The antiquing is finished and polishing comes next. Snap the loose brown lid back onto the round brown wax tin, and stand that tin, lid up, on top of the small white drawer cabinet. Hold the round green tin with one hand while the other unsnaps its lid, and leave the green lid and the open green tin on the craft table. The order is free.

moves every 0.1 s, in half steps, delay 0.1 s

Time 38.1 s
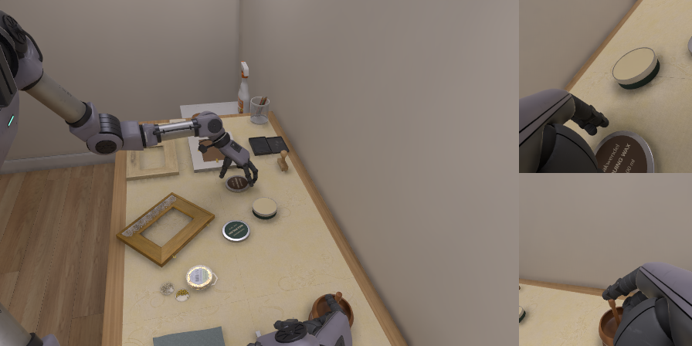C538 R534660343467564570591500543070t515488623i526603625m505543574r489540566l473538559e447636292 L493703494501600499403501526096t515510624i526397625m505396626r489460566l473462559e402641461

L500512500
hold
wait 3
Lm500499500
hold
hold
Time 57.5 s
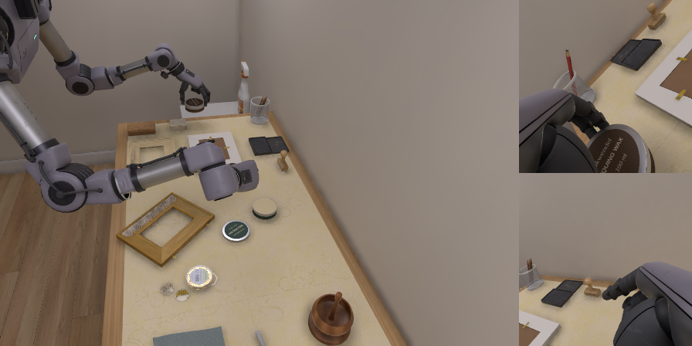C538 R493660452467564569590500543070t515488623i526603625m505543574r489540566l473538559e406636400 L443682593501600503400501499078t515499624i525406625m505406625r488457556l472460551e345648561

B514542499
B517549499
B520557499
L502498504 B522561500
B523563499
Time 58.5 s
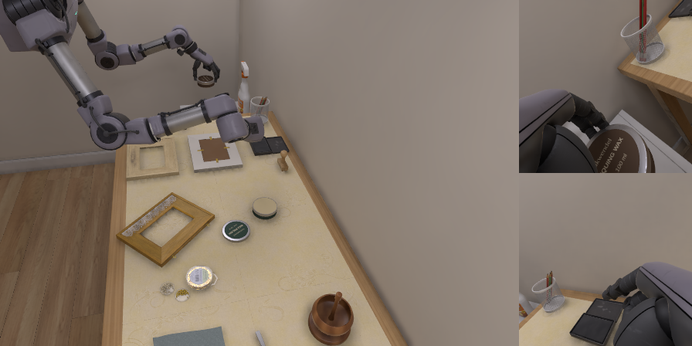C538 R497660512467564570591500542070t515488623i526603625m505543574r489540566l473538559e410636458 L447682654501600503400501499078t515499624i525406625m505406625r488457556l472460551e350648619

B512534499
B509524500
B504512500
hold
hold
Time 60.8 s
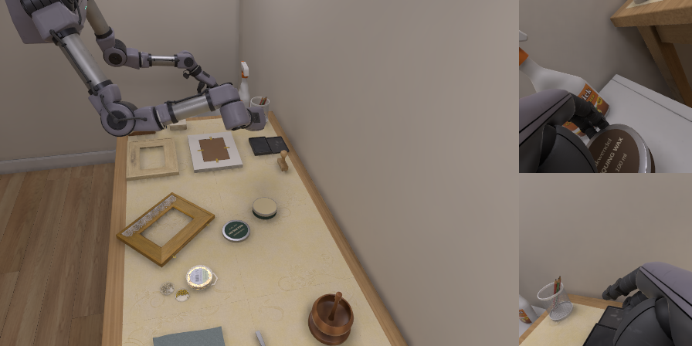C538 R498660526468564570591500542070t515488623i526603625m505543574r489540566l473538559e411636474 L448718667501600503400501500078t515499624i525406625m505406625r488457556l472460551e355649631

L500552500501498498500
L500538500
L500524500
L500518500
L500516500
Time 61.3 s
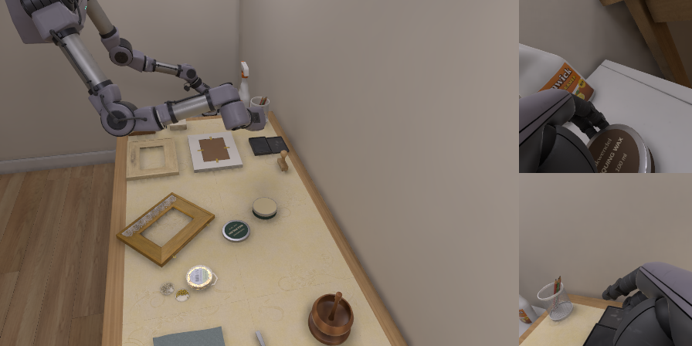C538 R498660526468564570591500542070t515488623i526603625m505543574r489540566l473538559e411636474 L448732667501600503400501499078t515499624i525406625m505406625r488457556l472460551e361648630

L502514501
L500508500
hold
hold
hold
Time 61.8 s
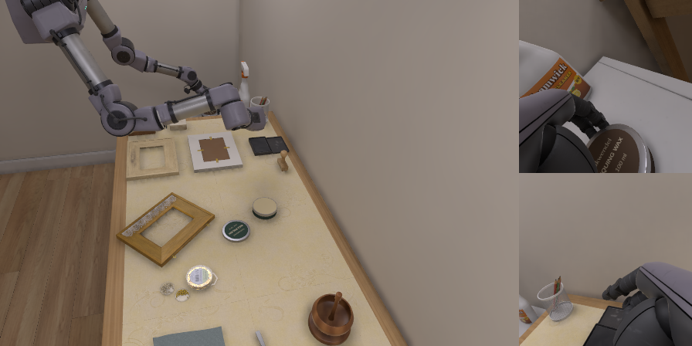C538 R498660526468564570591500542070t515488623i526603625m505543574r489540566l473538559e411636474 L448734667501600503400502499078t515499624i525406625m505406625r488457556l472460551e363647631

Lt504463497
Lt502482500i499509501m500509499
Lt499500500i500499500m500500501
Lt499500500m500499500
L500498500t499500500
Lt500500501i500499500m500499500
L500496500t500501500m500499500
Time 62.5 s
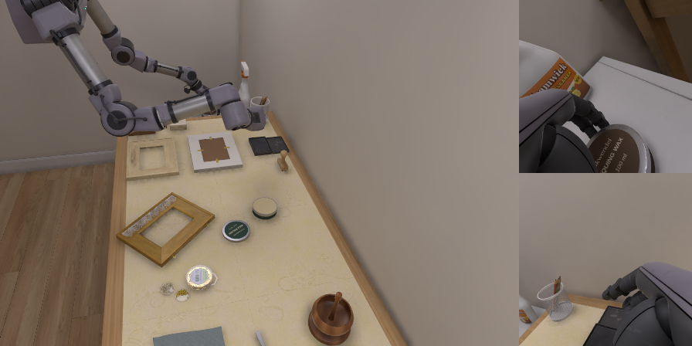C538 R498660526468564570591500542070t515488623i526603625m505543574r489540566l473538559e411636474 L448734667501600503400501499083t515502624i525404625m505404625r488457556l472460551e363647631

L500494500t500505500i500495500m500495500r500501501l500500501
L500488500t501508499i500496501m500492500r500502505l500501504
L500472500t500509499i501493500m500491500r500501505l500501504
L500452500i500495499r500501505l500501505
L500434500i500497499r500501505l500501504
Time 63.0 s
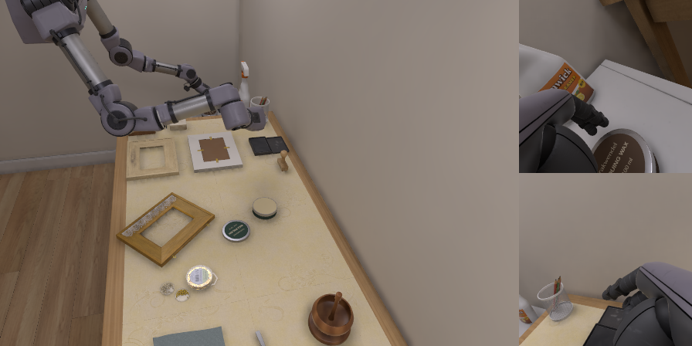C538 R498660526468564570591500542070t515488623i526603625m505543574r489540566l473538559e411636474 L448730667501600503400501499096t515512623i526396625m505395625r488459561l473461555e361648630

L500424500r500501504l500501504
L502414501r500501503l500501502
L502406501l500501501
L502402501
L500406500
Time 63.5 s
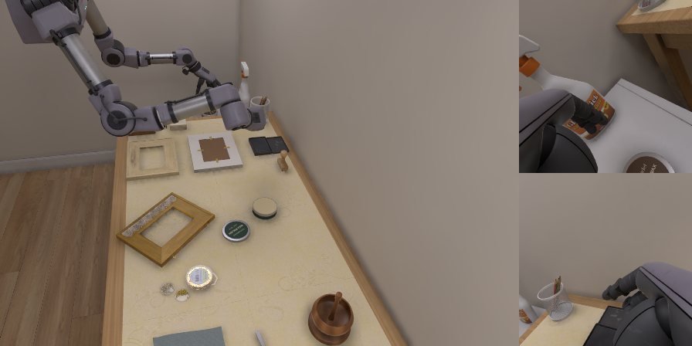C538 R498660526468564570591500542070t515488623i526603625m505543574r489540566l473538559e411636474 L448708667501600504400502499096t515512623i526394624m505394625r489460566l473462559e353650631

L500410500
L502414501
L502432501
L502448501
L500472500
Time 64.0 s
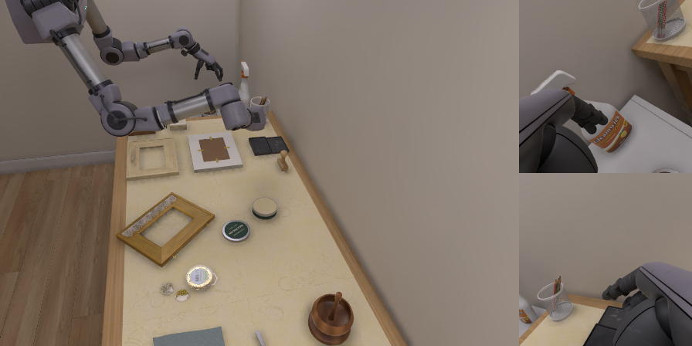C538 R498660526468564570591500542070t515488623i526603625m505543574r489540566l473538559e411636474 L448687667501600503400501499096t515512623i526394624m505394625r489460566l473463559e350649634

L500490500
hold
L500500500
hold
hold
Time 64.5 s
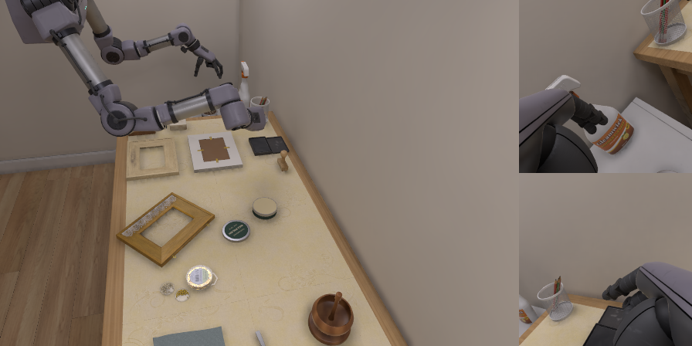C538 R498660526468564570591500542070t515488623i526603625m505543574r489540566l473538559e411636474 L448685668501600503400501499096t515512623i526394624m505394625r489460566l473463559e350649635

hold
hold
hold
hold
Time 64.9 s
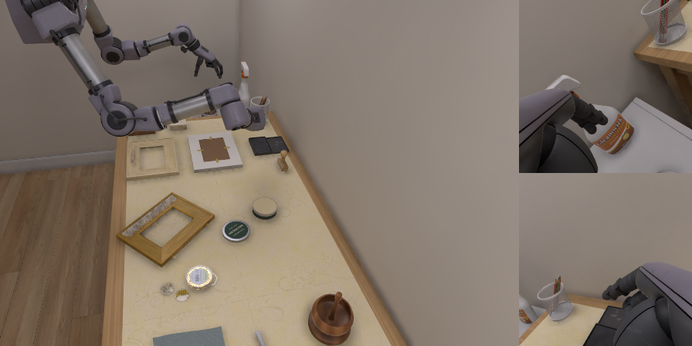C538 R498660526468564570591500542070t515488623i526603625m505543574r489540566l473538559e411636474 L448685668501600503400501499096t515512623i526394624m505394625r489460566l473463559e350649635

hold
hold
hold
hold
hold
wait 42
done
